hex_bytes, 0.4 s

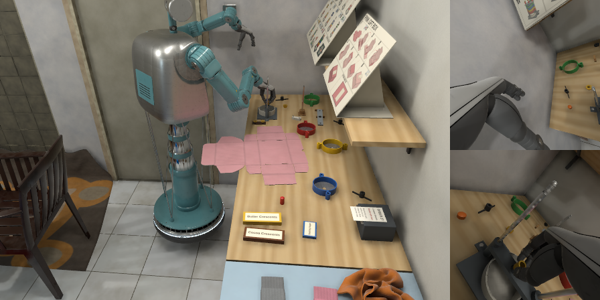R 216 903 1988, 3 100 0, 99 -3 14, 9, tips 15 33 124, 21 58 125, 3 57 125. L 100 617 2163, 0 100 0, -79 0 -61, 96, tips 15 12 123, 21 -106 124, 4 -106 125. Base. Camera 988, -2 53 85, 100 5 0

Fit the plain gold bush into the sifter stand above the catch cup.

80A7EF8297E97DE801FFF800800800800800800800800800800800800800800800000800800800800800800800800800800800800
